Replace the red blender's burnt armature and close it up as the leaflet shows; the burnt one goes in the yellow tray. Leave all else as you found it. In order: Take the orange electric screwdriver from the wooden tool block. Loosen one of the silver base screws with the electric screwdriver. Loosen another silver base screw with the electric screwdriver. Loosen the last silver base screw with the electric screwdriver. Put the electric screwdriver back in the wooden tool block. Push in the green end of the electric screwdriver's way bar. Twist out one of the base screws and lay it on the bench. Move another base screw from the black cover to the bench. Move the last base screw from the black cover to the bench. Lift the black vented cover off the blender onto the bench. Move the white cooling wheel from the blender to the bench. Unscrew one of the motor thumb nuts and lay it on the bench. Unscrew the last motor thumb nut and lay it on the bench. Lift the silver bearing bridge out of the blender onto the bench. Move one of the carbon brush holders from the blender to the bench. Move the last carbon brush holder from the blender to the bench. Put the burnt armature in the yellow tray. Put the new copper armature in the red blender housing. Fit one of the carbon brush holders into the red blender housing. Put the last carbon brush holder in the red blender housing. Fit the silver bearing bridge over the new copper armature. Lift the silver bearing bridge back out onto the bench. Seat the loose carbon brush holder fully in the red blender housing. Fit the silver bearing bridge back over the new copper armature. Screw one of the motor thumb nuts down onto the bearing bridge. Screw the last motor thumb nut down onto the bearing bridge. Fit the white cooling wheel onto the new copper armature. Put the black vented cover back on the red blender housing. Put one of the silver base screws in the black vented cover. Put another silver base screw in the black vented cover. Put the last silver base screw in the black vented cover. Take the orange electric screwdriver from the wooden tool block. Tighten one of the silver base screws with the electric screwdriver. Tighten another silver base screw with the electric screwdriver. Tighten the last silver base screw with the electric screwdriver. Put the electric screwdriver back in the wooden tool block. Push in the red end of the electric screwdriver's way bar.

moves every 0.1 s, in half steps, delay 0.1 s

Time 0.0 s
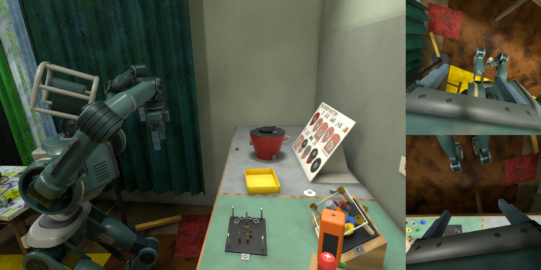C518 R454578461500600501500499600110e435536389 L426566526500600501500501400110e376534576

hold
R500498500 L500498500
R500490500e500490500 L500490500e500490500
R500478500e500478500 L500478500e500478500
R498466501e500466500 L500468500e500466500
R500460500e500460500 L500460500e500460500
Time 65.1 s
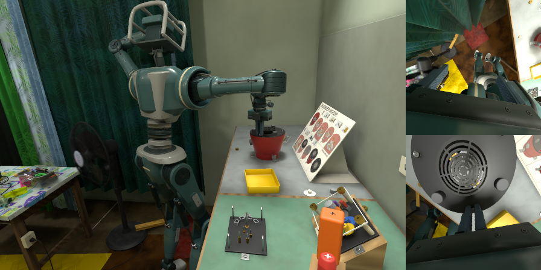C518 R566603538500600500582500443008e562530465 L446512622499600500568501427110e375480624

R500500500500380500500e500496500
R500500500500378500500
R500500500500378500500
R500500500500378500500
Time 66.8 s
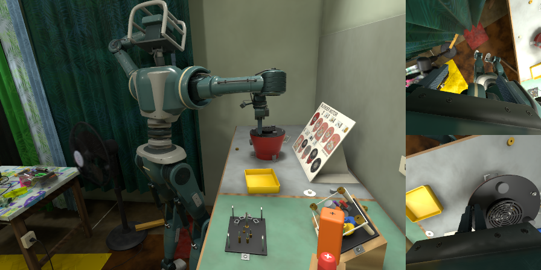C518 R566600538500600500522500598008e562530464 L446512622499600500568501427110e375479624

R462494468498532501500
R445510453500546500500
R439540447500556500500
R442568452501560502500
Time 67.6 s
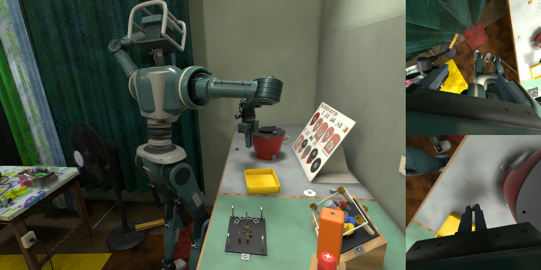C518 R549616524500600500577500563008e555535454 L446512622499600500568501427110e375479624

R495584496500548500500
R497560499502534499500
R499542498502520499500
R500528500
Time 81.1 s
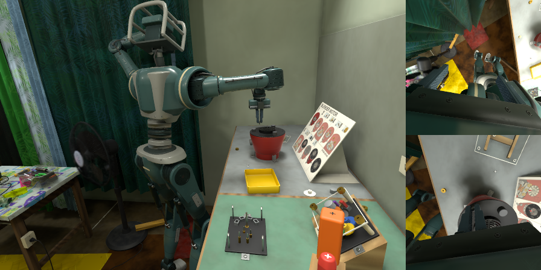C518 R574598576500600500600500495008e571530501 L446512622499600500568501427110e375480624

R512576569500512500500
R510590556502512499500
R506600542502512499500
R504604528502512499500
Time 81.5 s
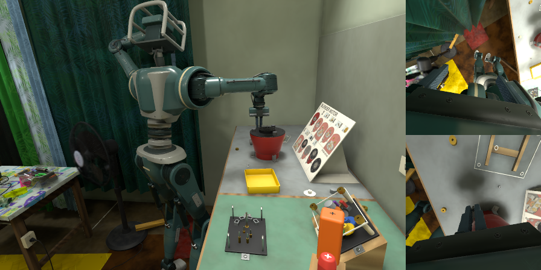C518 R577614590499600500599500487008e570537517 L446512622499600500568501427110e375480624

R504598517502512499500
R503580508502510499500
R501558504500506500500
R501542502500504500500
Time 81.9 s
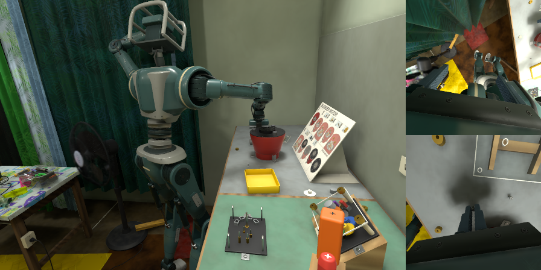C518 R578632593500600500598500479008e566547524 L446512622499600500568501427110e375480624

R500528500
R499516498
hold
hold
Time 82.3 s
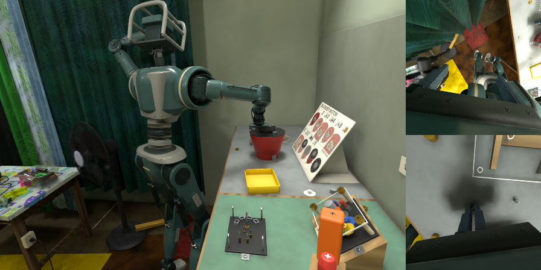C518 R578637593500600500598500478008e565551526 L446512622500600500568501427110e375480624

hold
R500502500
hold
hold
hold
R500500500
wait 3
R500500500500500500512
hold
hold
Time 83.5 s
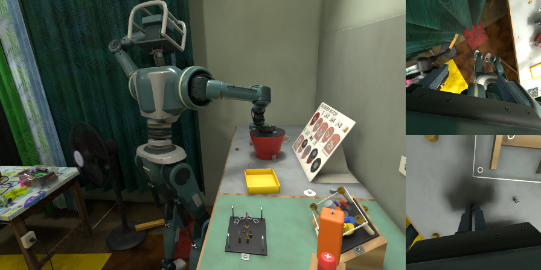C518 R578637593500600500598500478011e565551526 L446512622499600500568501427110e375480624

hold
hold
hold
hold
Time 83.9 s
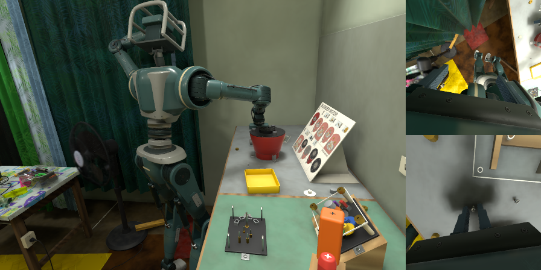C518 R578637593500600500598500478020e565551526 L446512622499600500568501427110e375480624

R500478500500498500500
R501452497500494500500
R500422493500486500500
R500406486500478500516
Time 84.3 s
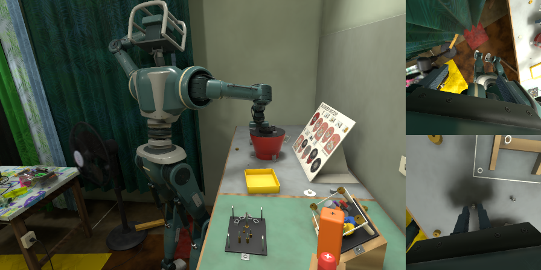C518 R578632593500600500598500480020e566548525 L446512622499600500568501427110e375480624

R502396474500476500500
R503398462500476500530
R502406446500476500500
R504416430498476501527
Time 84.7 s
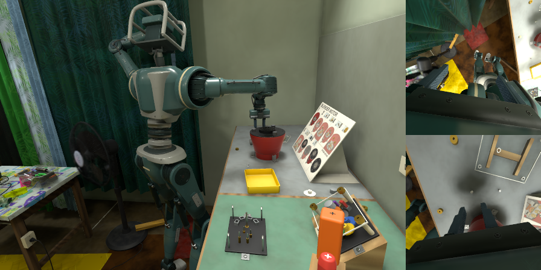C518 R578612588500600501600500496039e570538515 L446512622499600500568501427110e375480624

R504434416498476501500
R505446406500474500524
R505460399500476500500
R505472399498476501522
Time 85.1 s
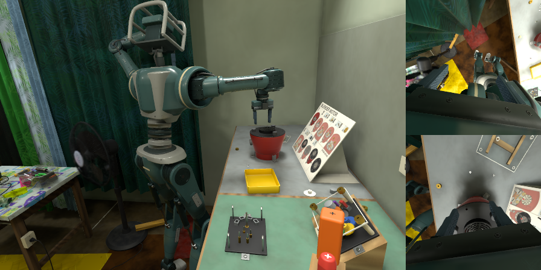C518 R578597571500600501599500514075e571531497 L446512622499600500568501427110e375480624

R505498417498480501500
R503520443498484501500e487500448
R502520470
hold
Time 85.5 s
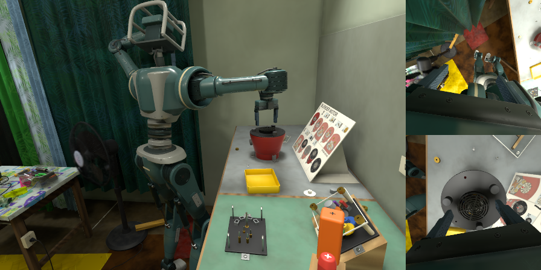C518 R579595554500600501596500529097e568530480 L446512622499600500568501427110e375480624

hold
hold
hold
hold
R502520499499500498500
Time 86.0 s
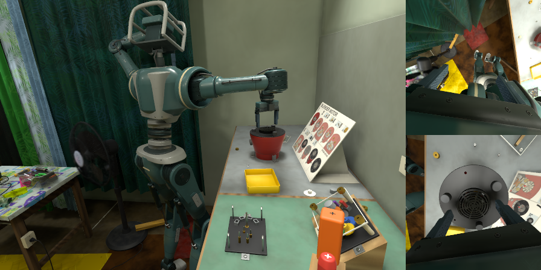C518 R579596553500600500595500530097e568530479 L446512622499600500568501427110e375480624

R502538499
R501538497
R502528499
R502514499
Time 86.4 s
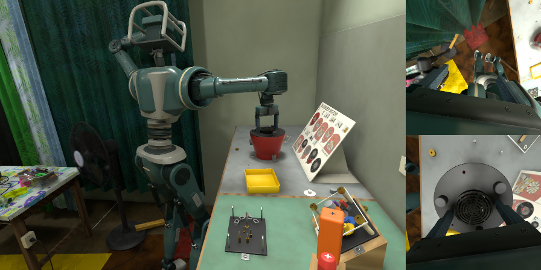C518 R579602552500600500595500530097e568532480 L446512622499600500568501427110e375480624

R500506500500498500500
hold
R498500501500500500482
hold
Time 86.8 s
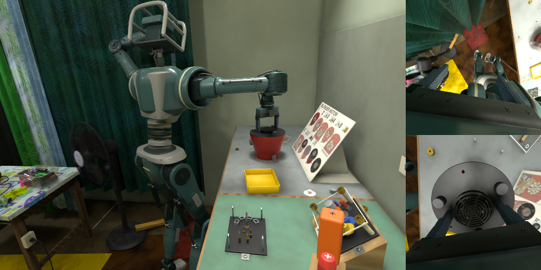C518 R580604552500600500595500530096e568533480 L446512622499600500568501427110e375480624

hold
hold
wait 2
R500484500
R498468504
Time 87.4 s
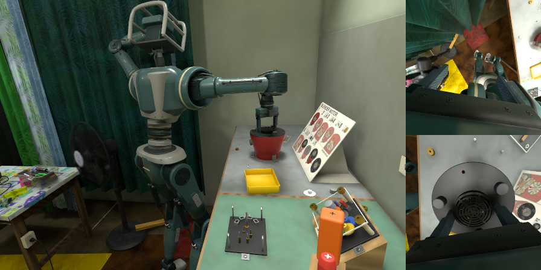C518 R579603552500600500595500530085e568533480 L446512622499600500568501427110e375480624

R489462527
R475468553
R463478578
R457490591
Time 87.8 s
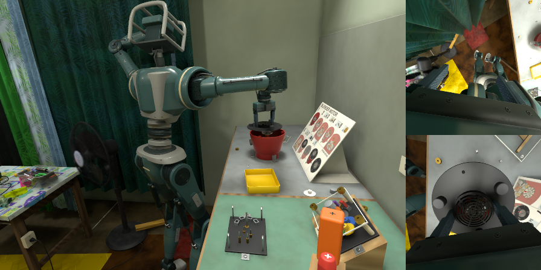C518 R576596560500600500595500530085e569531484 L446512622499600500568501427110e375480624

R453498596
R454500597e502494597
R452506599e495496604
R454514597
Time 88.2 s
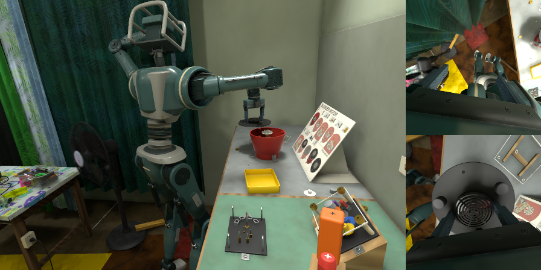C518 R567596580500600499595500530085e571530504 L446512622499600500568501427110e375480624

R454526593
R457538588
R463558578
R469574566
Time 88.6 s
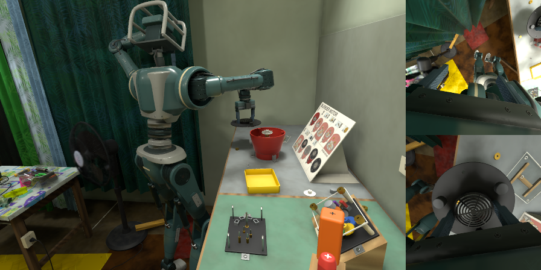C518 R557603599500600499595500530085e568533524 L446512622499600500568501427110e375480624

R475588550
R482596538
R488598525
R493592514
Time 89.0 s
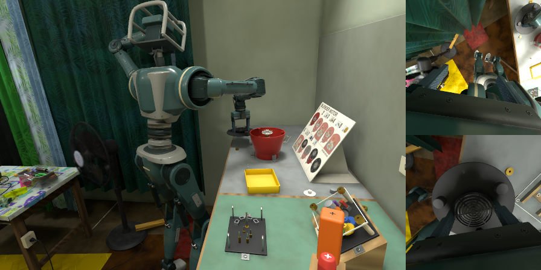C518 R552621610500600499595500530085e561543538 L446512622499600500568501427110e375480624

R497572507
R499552503
R501536502
R500528500
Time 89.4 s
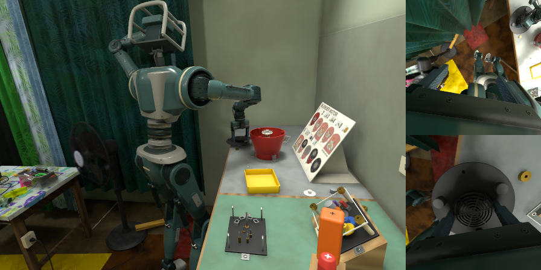C518 R552635611501600500595499530085e557552542 L446512622499600500568501427110e375480624

hold
hold
hold
R500504500499500503512
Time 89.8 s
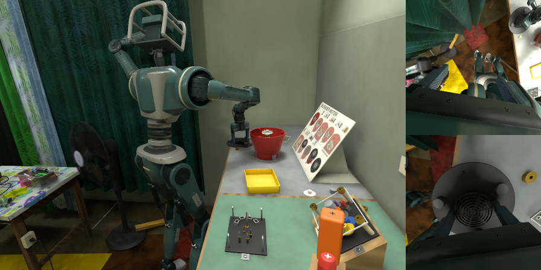C518 R552638611501600500595499530085e556553542 L446512622499600500568501427110e375480624

hold
R499504498
hold
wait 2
R499480496498502501500
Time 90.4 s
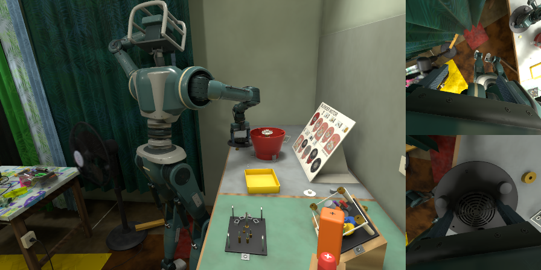C518 R552638611501600500595499530097e556554543 L446512622499600500568501427110e375480624

R500452493498506501500
R509420485501512502500
R513406470501518502500e536440460
R526406449500520500500
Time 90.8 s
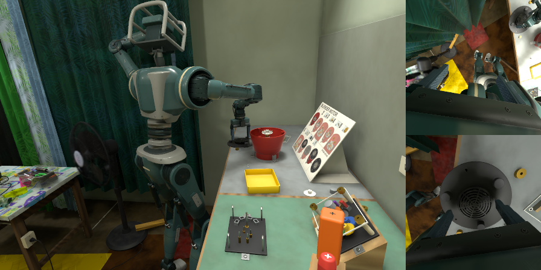C518 R552629610500600500597500526097e559549540 L446512622499600500568501427110e375480624

R532416433498520501490
R540430419498522501500
R543440412498522501482
R544452406500520500500
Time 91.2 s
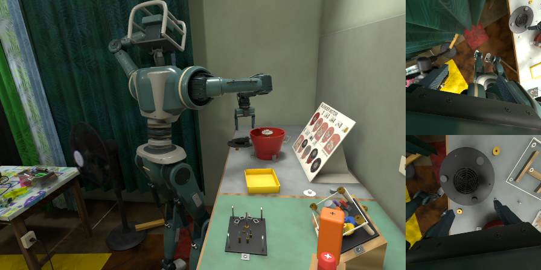C518 R559611597500600500599500511087e568537525 L446512622499600500568501427110e375480624

R547458404500520500488
R548464401498522501500
R548466401498522501500
R548472401498520501500
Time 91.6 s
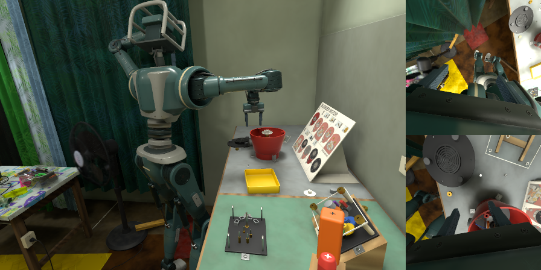C518 R568601577500600500600500496066e571532503 L446512622499600500568501427110e375480624

R547478404500520500500
R540492419500518500500e485492419
R530504437498514501500
R517506467498508501500
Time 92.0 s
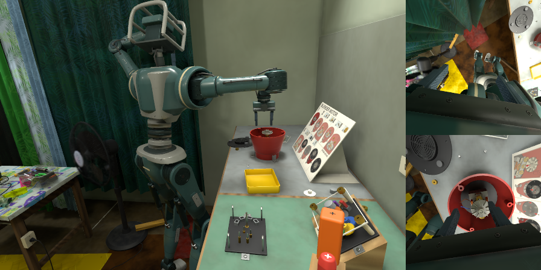C518 R577597557500600501598500481066e569531483 L446512622500600500568501427110e375480624

hold
R500502500
hold
R500504500
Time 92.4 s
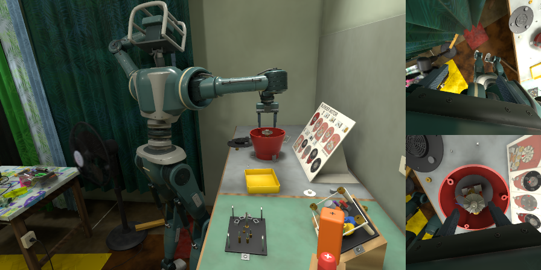C518 R579598553499600500598501478066e568531479 L446512622499600500568501427110e375480624

R502520499
R501536497500498500500
R499538498
R499530498
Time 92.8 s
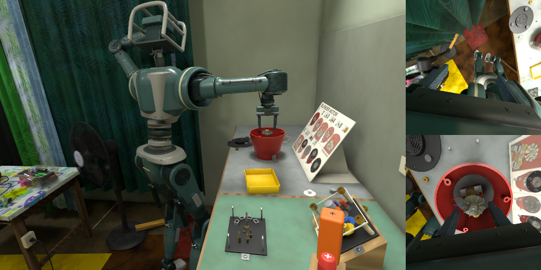C518 R579603552499600500598501479066e568532480 L446512622499600500568501427110e375480624

R500516500
hold
hold
R500500500500500500485
hold
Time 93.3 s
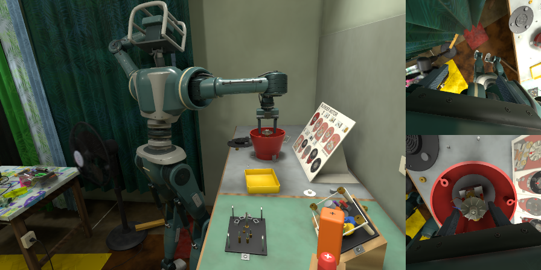C518 R579606552499600500598501479066e568533480 L446512622499600500568501427110e375480624

hold
hold
hold
hold
R500480500
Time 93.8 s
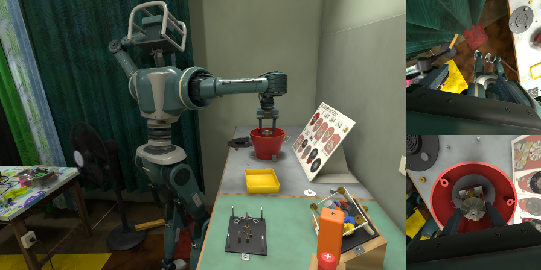C518 R579606552499600500598501479055e568533480 L446512622499600500568501427110e375480624

R501462494500502500500
R505458471500508500500
R510468438500514500500
R515482411500520500500
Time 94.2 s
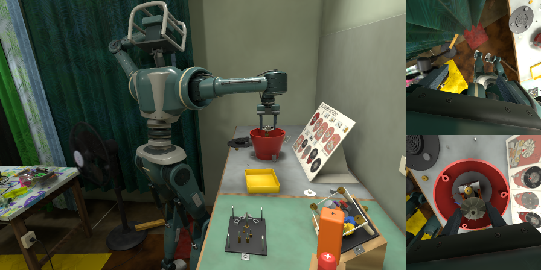C518 R580599548499600500597501475055e567532477 L446512622499600500568501427110e375480624

R517496395500522500500
R516514394500524500500
R515532399500524500500
R513558415498524501500
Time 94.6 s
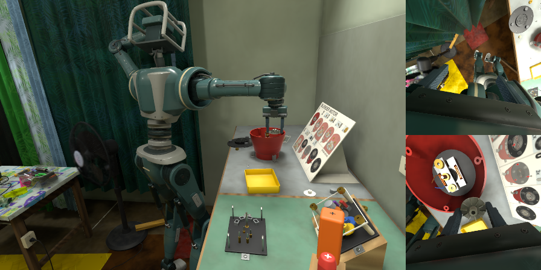C518 R583601524500600501591501458055e556534455 L446512622499600500568501427110e375480624

R511580430498524501500
R509596448500522500500
R507602464499522498500
R503604479499522498500e517506518
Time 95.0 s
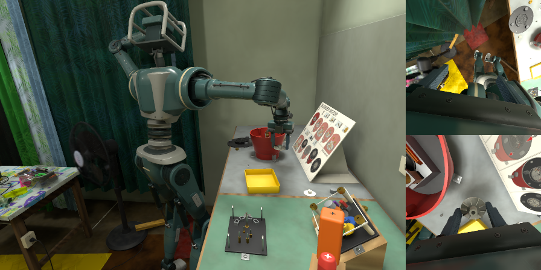C518 R585617513499600500584501445055e553536451 L446512622499600500568501427110e375480624

R501598490500522500500e520506527
R501578494502516499500e519508526
R499558496500512500500
R500538500
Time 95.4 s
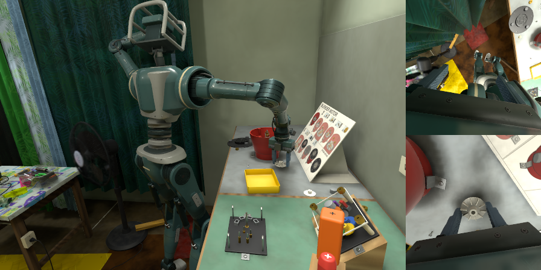C518 R586636511500600500575500434055e556538456 L446512622499600500568501427110e375479624

R500528500500504500500
R500514500
hold
hold
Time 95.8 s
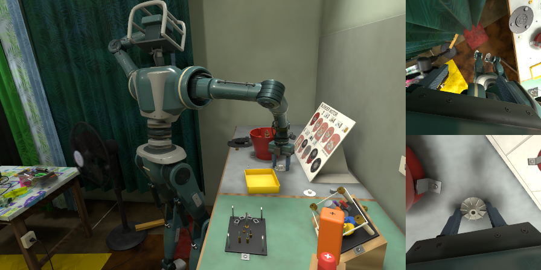C518 R586640511500600500573500432055e558539458 L446512622500600500568501427110e375479624

R502502499500500500500
hold
hold
hold
R500500500
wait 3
R500500500500500500511
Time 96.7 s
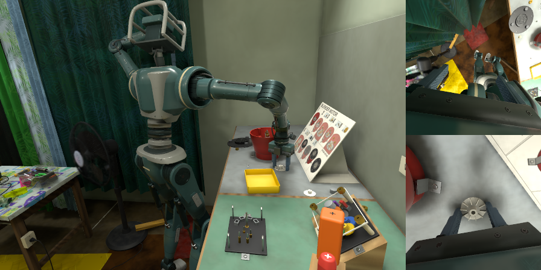C518 R586640511500600500573500432055e558539458 L446512622499600500568501427110e375480624

hold
hold
hold
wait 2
R500482500501500502500
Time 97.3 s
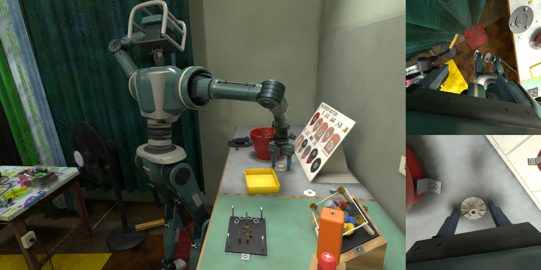C518 R586640511500600500573500432066e558539458 L446512622499600500568501427110e375480624

R500458500
R501428502500506500500
R499406506500512500500
R498394511500514500500
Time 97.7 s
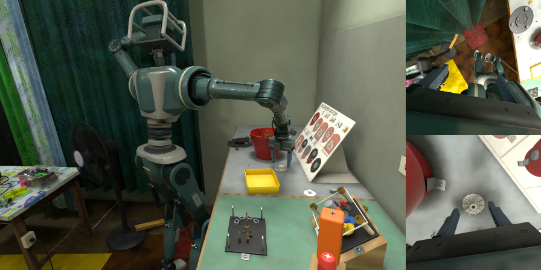C518 R586629511500600500571500430066e554536453 L446512622499600500568501427110e375480624

R495392518500514500486
R494396530500514500500
R489404545500514500474
R486422569498514501500
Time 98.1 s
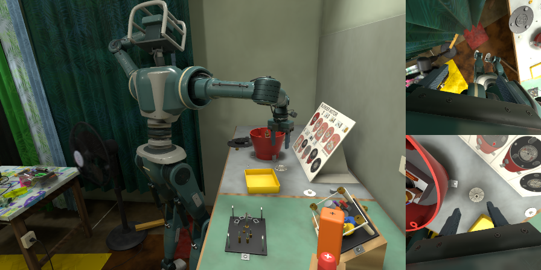C518 R585609515500600501565501424056e552535450 L446512622499600500568501427110e375480624

R481446587498516501479
R477474599501516502500e549486573 Le500500500
R476494602501514502500
R480514583500512500500
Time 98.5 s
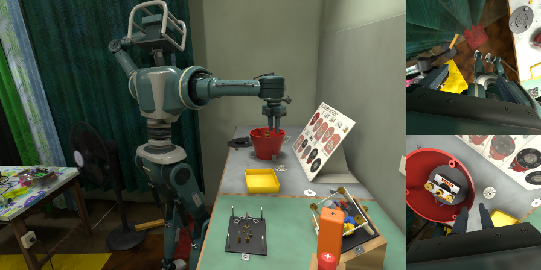C518 R581597532500600501556501417026e560533460 L446512622499600500568501427110e375480624

R485526558500508500500
R493522529
R498508511500502500500
hold
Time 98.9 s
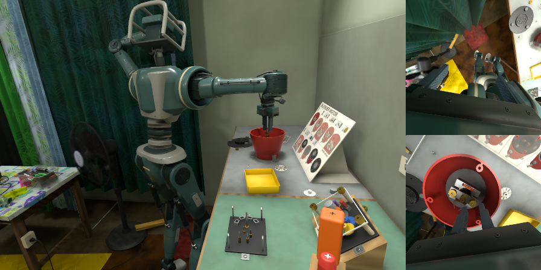C518 R578600545500600500551500414026e566532472 L446512622499600500568501427110e375480624

hold
R500516500
R500532500
R500534500
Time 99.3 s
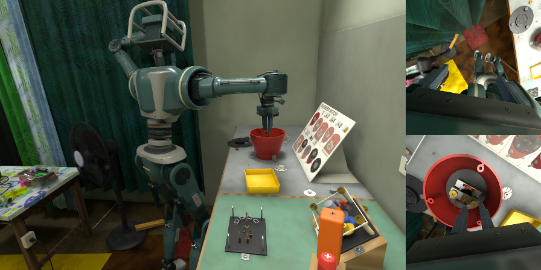C518 R578602545500600500550500413026e566533473 L446512622499600500568501427110e375480624

R500524500
R500512500
hold
hold
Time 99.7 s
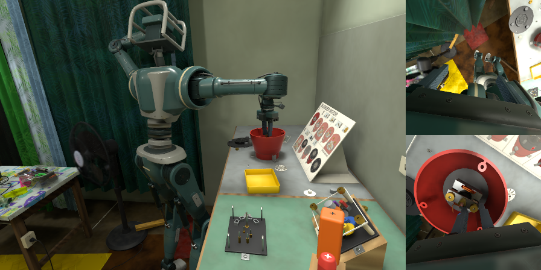C518 R578607545500600500550500413026e566534473 L446512622499600500568501427110e375480624

R500500500500500500482
hold
hold
hold
